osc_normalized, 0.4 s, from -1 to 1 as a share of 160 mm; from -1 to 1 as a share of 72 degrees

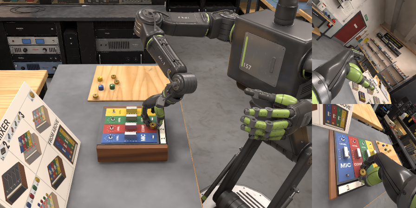R 435 -146 93, 1 0 -100, 34 -94 0, 22, tips 16 27 124, 23 64 126, 7 65 126, -10 42 56, -22 42 51. L 469 257 419, 63 -77 9, -76 -64 -13, 96, tips 15 12 123, 21 -106 124, 4 -106 125, -13 -107 122, -28 -104 102. Base. Camera 951 600 782, -48 -68 -55, -82 57 2

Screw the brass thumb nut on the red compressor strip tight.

[0.000, 0.000, 0.000, 0.000, 0.000, 0.000, 0.33, -0.003, -0.011, -0.001, 0.002, 0.025, -0.001, 0.000, 0.025, -0.001, 0.001, -0.012, 0.050, -0.004, -0.010, 0.022, 0.000, 0.000, 0.000, 0.000, 0.000, 0.000, -1.00, 0.000, 0.000, 0.000, 0.000, 0.000, 0.000, 0.000, 0.000, 0.000, 0.000, 0.000, 0.000, 0.000, 0.000, 0.000, 0.000, 0.000, 0.000]
